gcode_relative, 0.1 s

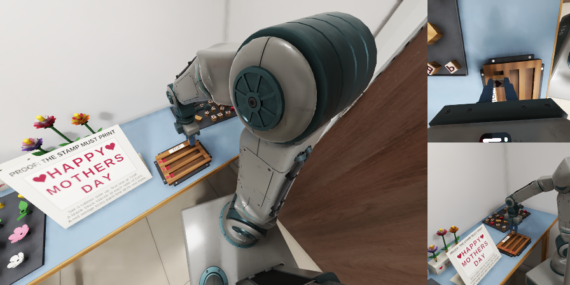R 391 115 57, 0 0 -100, -96 -29 0, 23. Camera -5 129 531, 59 -18 -79, -28 -96 0

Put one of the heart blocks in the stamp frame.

G91 G1 X-0.2 Y-0.7 Z-4.4 A0.0 B0.0 C0.0 S0.0
